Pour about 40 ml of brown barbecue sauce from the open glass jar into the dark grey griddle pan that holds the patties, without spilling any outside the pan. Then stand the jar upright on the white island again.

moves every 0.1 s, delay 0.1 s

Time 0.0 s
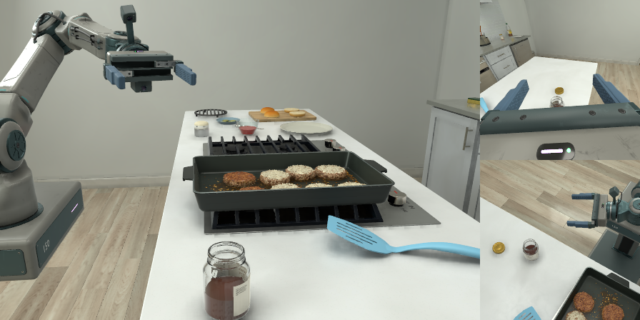C517 R470518415549517414413499451110e380498527

hold
R501507495502498502500
R502519487504496504500
R503532478507493506500
R504541473509490509500
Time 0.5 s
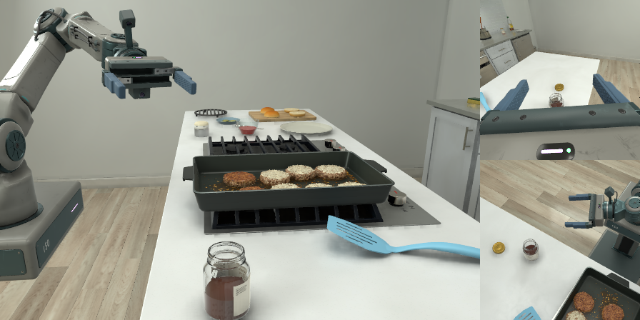C517 R471526410552524418416498446110e386495525

R505544471511489510500
R507545472512488511500
R509544475512488511500
R509541478511488511500
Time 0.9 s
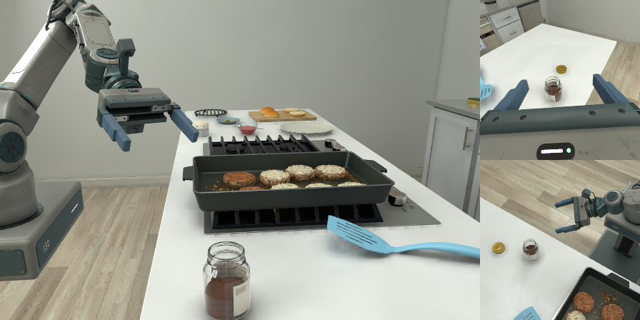C517 R474545398559545433427495432110e401486509

R510539480511488511500
R511537482512488511500
R512533485512488510500
R513528488511489510500
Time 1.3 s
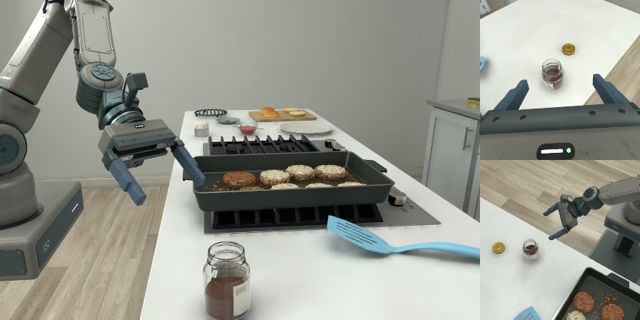C517 R479561390560565453441497419110e411474483

R511522492509491509500
R509516495507493506500
R506510498505495504500
hold
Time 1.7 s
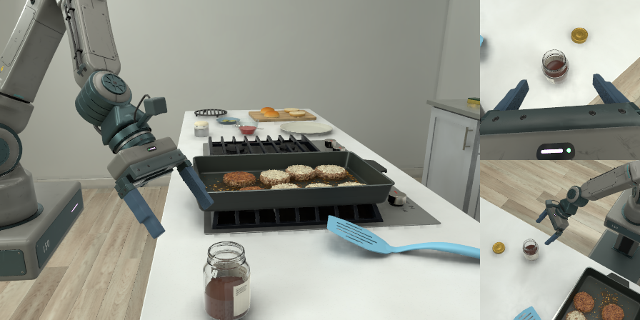C517 R483568388558575467451500413110e414472468

hold
hold
R501502500
R506509498
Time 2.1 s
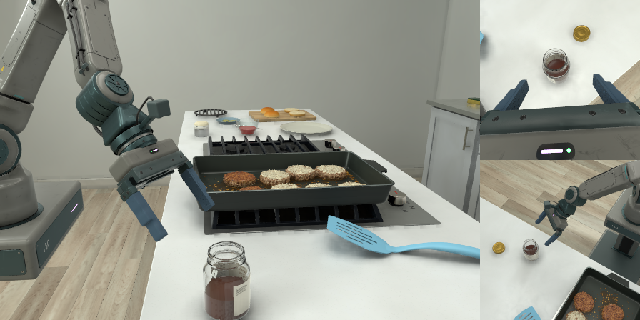C517 R483569388557575468451500413110e415472468

R513517496
R518524494e542530510
R520528493e546537510
R521529492
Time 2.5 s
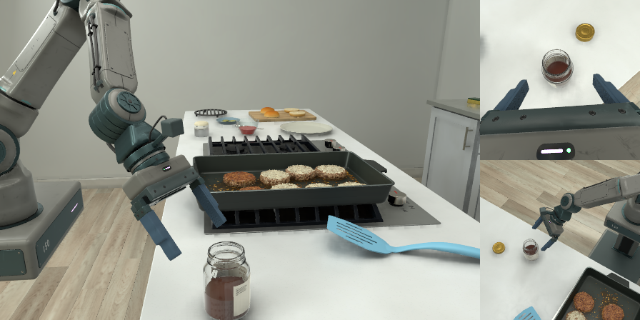C517 R490578386557575468451500413110e430483471

R521529490e536536501
R519526490e534538503
R517522492e527532501
R513516494e518523500
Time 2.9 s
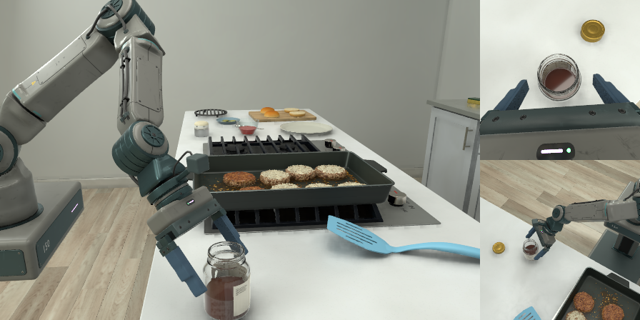C517 R499590382557575468451500413110e444498472

R508511495e512518500
R504506498
hold
hold
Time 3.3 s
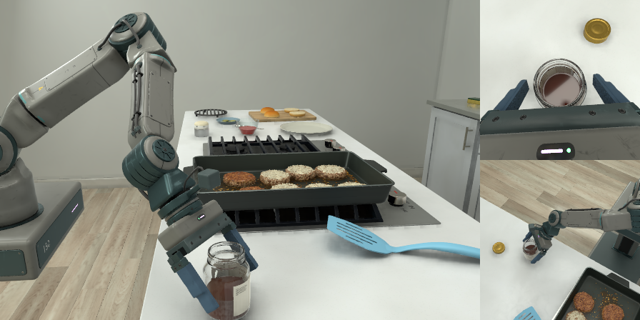C517 R501593381557575468451500413110e447502472

R500499500500500500460
R500500500500500500460
R500500500500500500460
R500500500500500500490
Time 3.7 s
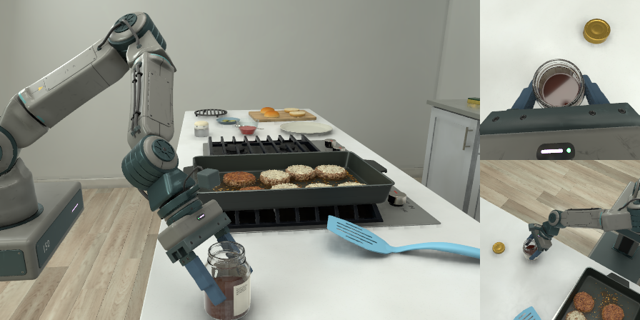C517 R501593381557575468451500413071e447502472

R500500500500500500490
R500500500500500500490
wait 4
R500488500499499500500
R500476501499498500500
R499462503500495499500
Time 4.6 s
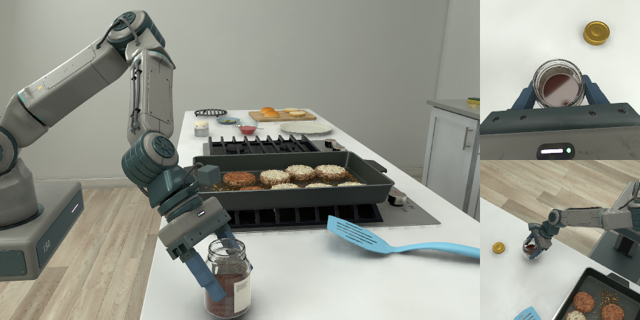C517 R501588381558575468452500412072e445499472

R499454507500491500500
R499450511500488500500
R499450518500485500500
R497454527500483500500
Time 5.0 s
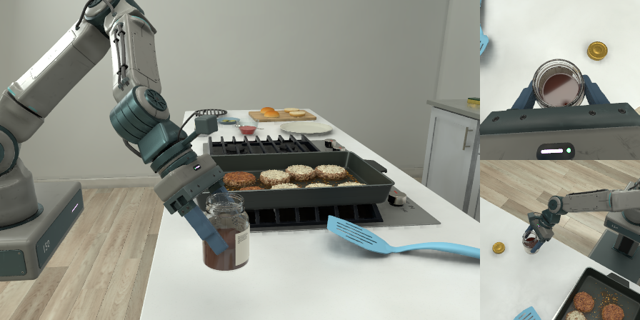C517 R500568386562575478468500405072e433486471

R496460535500482500500
R495470542501481500500
R494480547501481500500
R494487550500481499500
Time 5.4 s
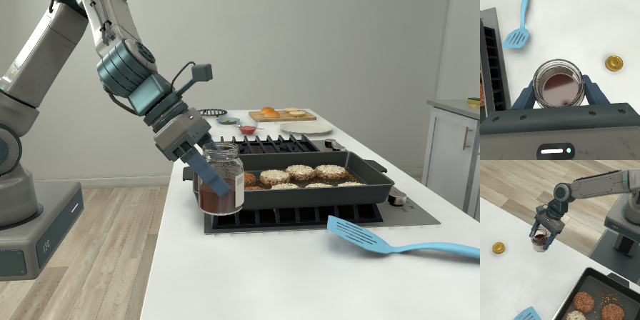C517 R498555403566575496494500400072e418475474

R493492551500481500500
R493497552500481501500
R493501551499481501500
R492503550495482503500
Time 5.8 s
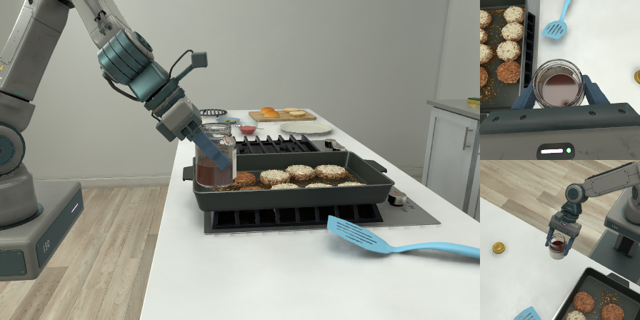C517 R495553425564576514522499402072e406470477

R491504546492484505500
R492505544489486506500
R493507543488487506500
R492509544487488505500
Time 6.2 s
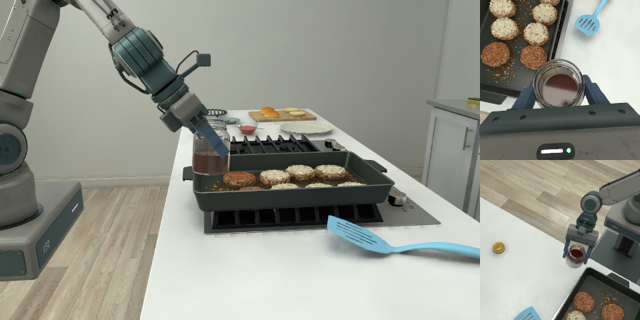C517 R491556444555583514543487411072e398471487

R492510545486490505500
R493510541486494504500
R494510534487497504500
R496507517486497504500
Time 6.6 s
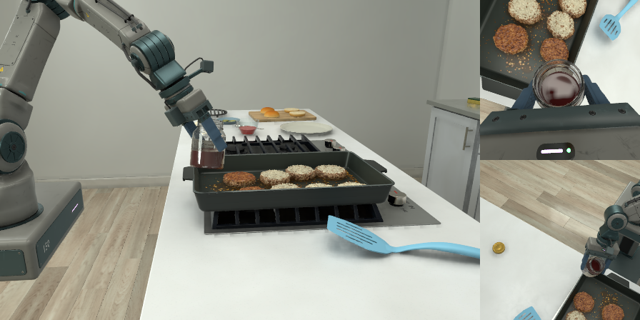C517 R487560461548588502553473420072e390478505

R499502501484496504500
R501500494483495504500
R501500494482495504500
R501501495482495504500
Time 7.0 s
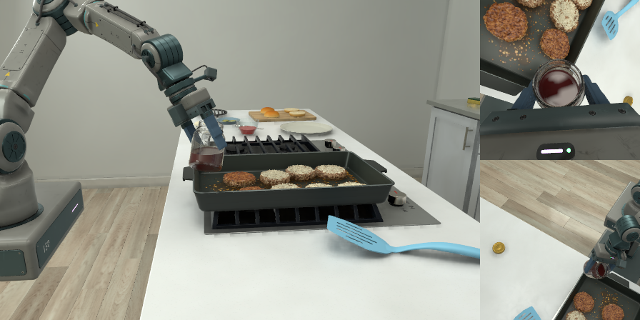C517 R487561460544588483560457433072e390487516

R501501495482495504500
R501502495482496503500
R501502496482496502500
R501502497482496502500
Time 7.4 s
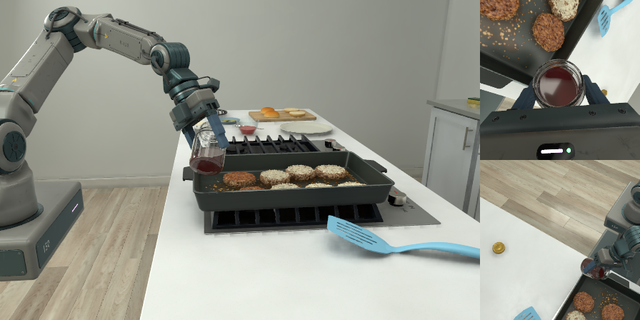C517 R488562458542583463566444450072e390499526

R501502498483496502500
R502502499485497502500
R501502499489498501500
R500500499494499500500
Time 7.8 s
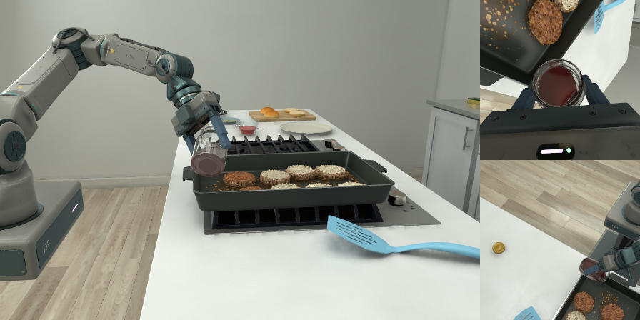C517 R489564458542574447570437467072e389510533

R500499499498499500500
hold
hold
R500500500494499500500
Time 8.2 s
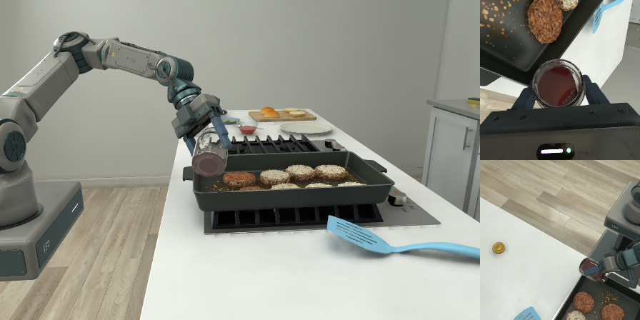C517 R489564458543573447570436468072e389511534

R500500500487498501500
R501499501484498501500
R502498501484497501500e496531513
R501497500486497501500e494520509
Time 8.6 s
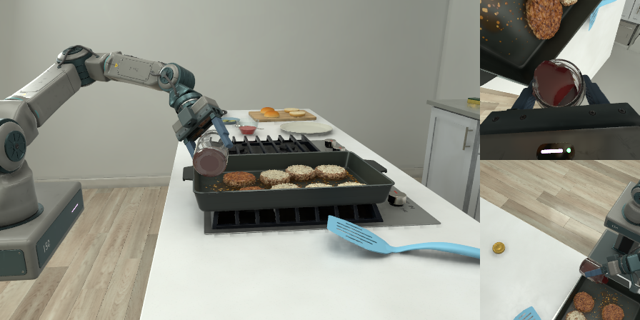C517 R489564458544561434572432485072e387523540

R500497501488498500500e494512505
R500497501
R500499501498500500500
hold
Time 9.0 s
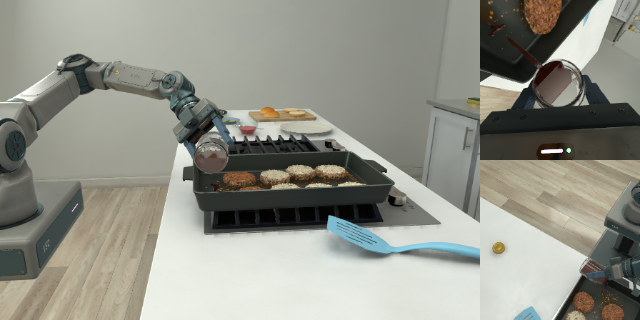C517 R489563458545554429572431493072e386526541

hold
hold
hold
hold
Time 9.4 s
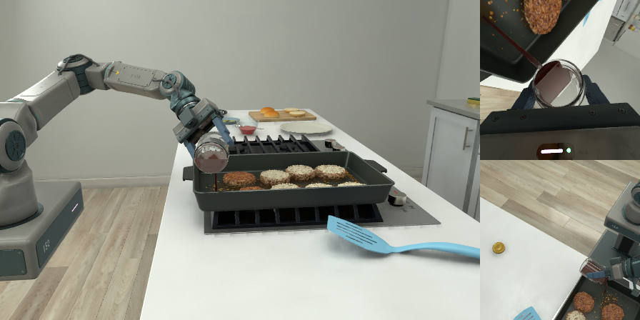C517 R489563458545554429572431493072e386526541

hold
hold
hold
hold
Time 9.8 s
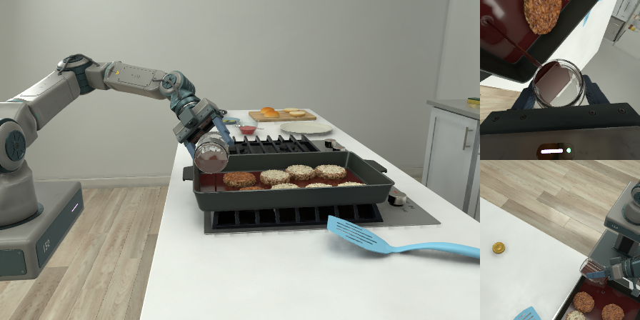C517 R489563458545554429572431493072e386526541

hold
hold
hold
R500498500498500500500
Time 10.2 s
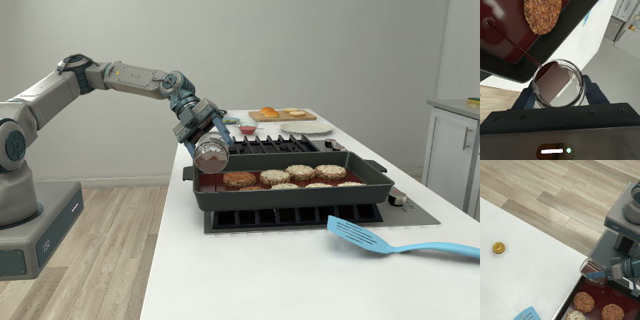C517 R489563458545554429572431493072e386526541

Re499500500
R500499500498500500500
hold
hold
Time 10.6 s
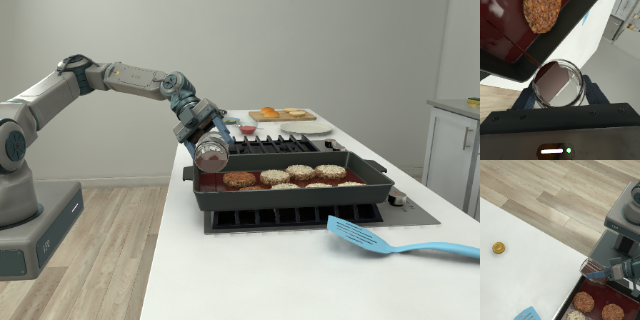C517 R490563458545552427572431495072e386527541

R500499500501500500500
R499501499507501500500e501476492
R498503498513502499500
R498502497517502499500
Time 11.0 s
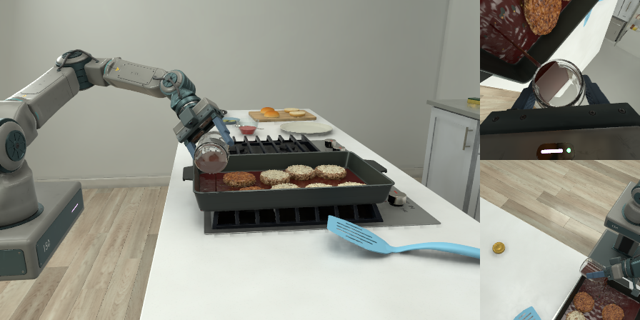C517 R489564458544559432571431487072e386519538

R498501499518503499500
R498499500518503499500
R498497500517503499500
R497496500517504499500
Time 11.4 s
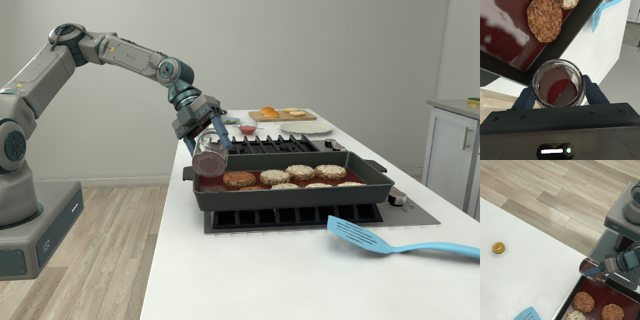C517 R489564458542574448570437466072e388502529

R498496501517504498500
R498496502517504498500
R498496503516504498500
R498497503514503498500
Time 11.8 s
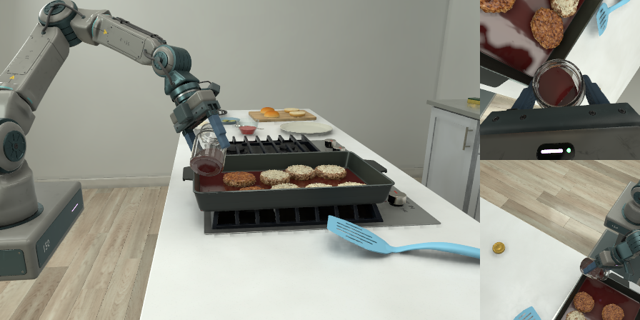C517 R488562458541584466566446447072e389489518

R499497503511502498500
R499498501506501499500
R500499500502501499500
hold
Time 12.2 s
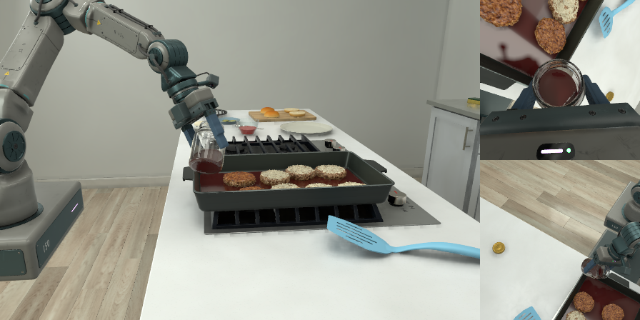C517 R487562459542587474563451440072e388484513

hold
R501496490503500500500
R502493481508500499500
R504491475512501498500
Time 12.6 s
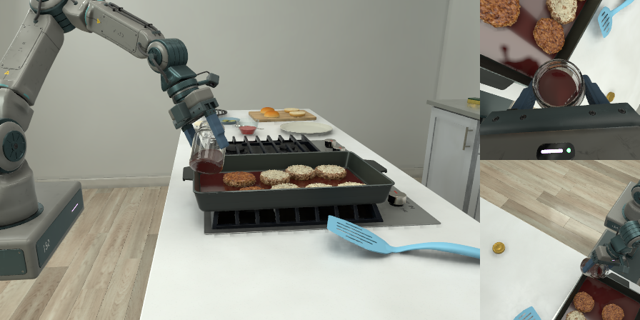C517 R488561456543588478563454438072e390480508

R504492474514503497500
R504493476515505497500
R504494476516506496500
R504494476516507495500
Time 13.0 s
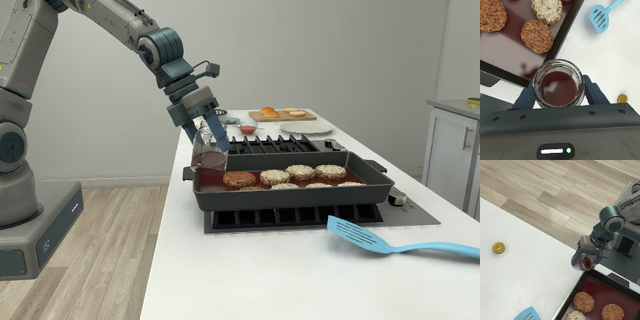C517 R490558445546589495557467425072e394470489

R504494477516507495500
R504494478516508495500
R504494477516508495500
R504494476515509494500
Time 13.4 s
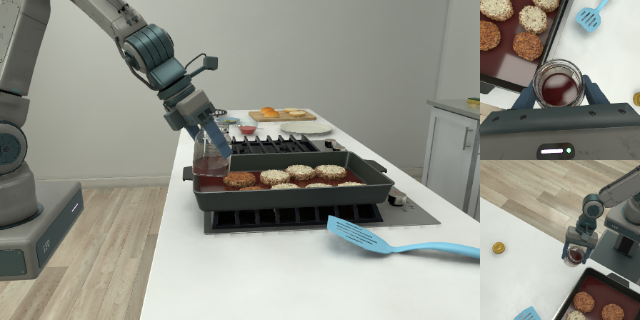C517 R492556435552584511545483412072e398466474

R505494475514510494500
R505495473512511494500
R506496469511513494500
R506498463507515495500e515504490
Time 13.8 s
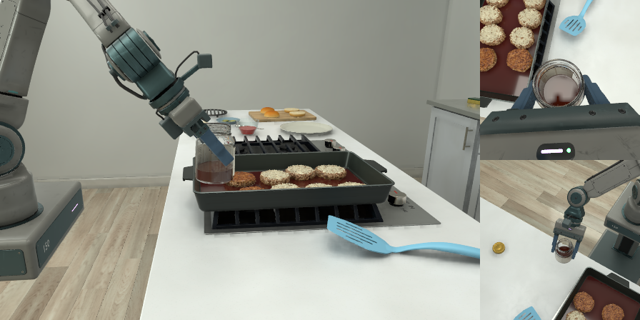C517 R495554424562577517529498404072e403466466

R505500458503517498500e517506495
R505502456500519499500e520509500
R505504456500519500500e524511501
R505509456500519500500e527514500
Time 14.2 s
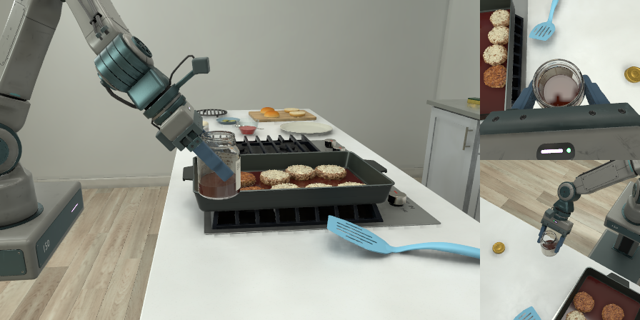C517 R498555405566575502503500400072e412470466

R505515457499519500500e529516499
R504523462499519500500e536523504
R503530467500518500500e541530508
R503538473500518500500
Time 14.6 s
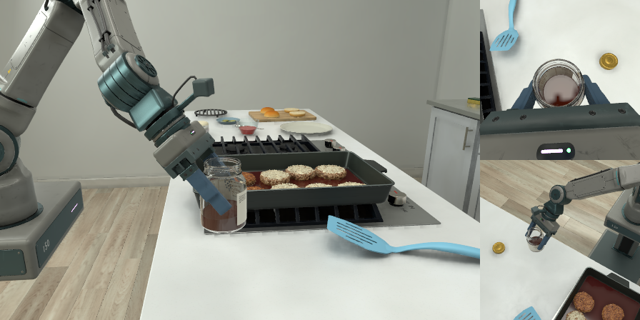C517 R500565388564575484475500403072e427479467

R502543479499517500500
R499543486499515500500e535537511
R499540492500512500500e532539514
R500534497500508500500
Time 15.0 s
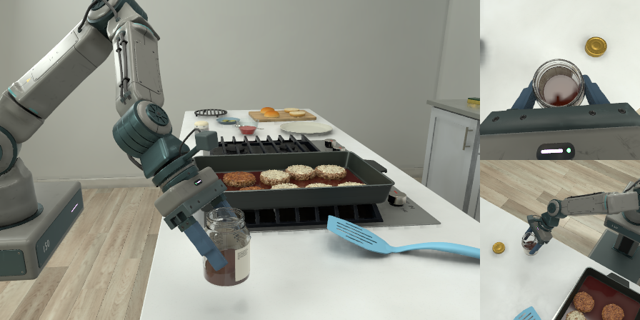C517 R501583381559575470455500411072e442495471

R499527498499504500500
R498518498499502500500
R499512500
R500506501
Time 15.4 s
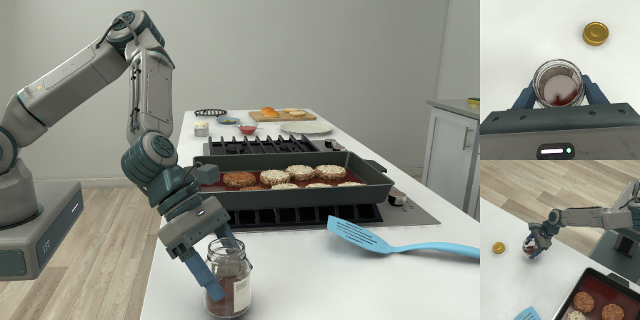C517 R501592381558575467451500413072e447502472

hold
hold
R500500500500500500538
hold
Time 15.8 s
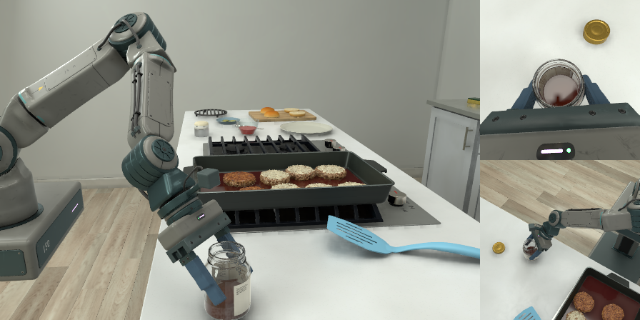C517 R501593381558575467451500413072e447502472

hold
hold
R498498501
R492490505
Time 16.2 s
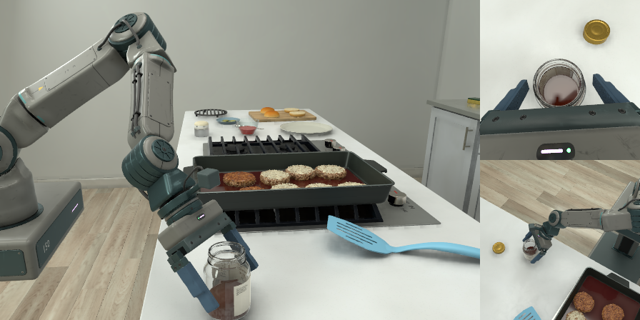C517 R501592381558575467451500413110e447502472

R485480509
R480471512
R477467513
R477464513
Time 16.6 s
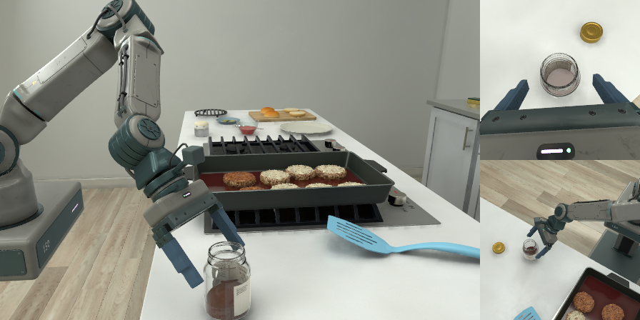C517 R493581385558575467451500413110e437491476

R478463513501500500500
R480464512
R482466510
R486472507
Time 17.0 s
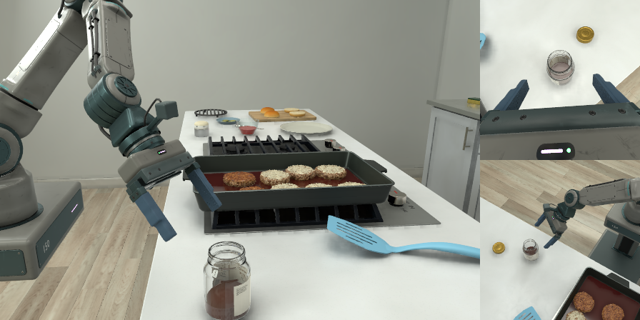C517 R484566390558575468451500413110e420478479

R491479505
R496489503
R499496501
hold
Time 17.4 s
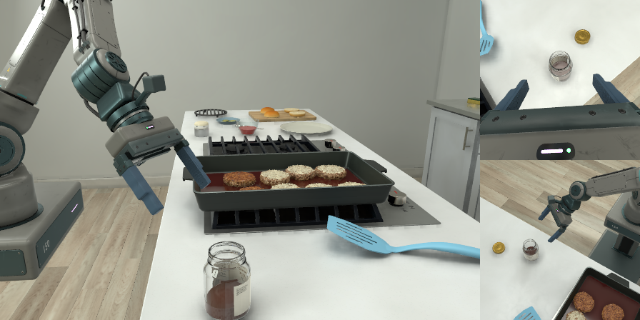C517 R481560392558575468451500413110e413475481

hold
hold
R500500500
hold
